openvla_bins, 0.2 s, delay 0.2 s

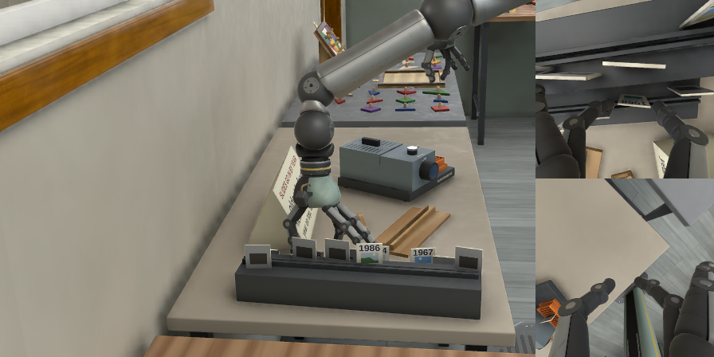R 513 -310 2286, 5 94 34, 83 -23 51, 27, tips 0 -23 145, 23 99 132, 0 21 147, -23 103 129. L 100 137 1492, 5 99 16, -89 -3 45, 56, tips 0 51 145, 23 -103 128, 0 -23 147, -23 -103 128. Base. Camera 702, -6 -94 -34

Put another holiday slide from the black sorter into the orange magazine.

128 128 128 128 128 128 55 128 128 128 128 128 128 128 128 128 128 128 128 128 128 128 128 128 128 113 128 128 128 128 128 128 128 128 128 128 128 128 128 128 128
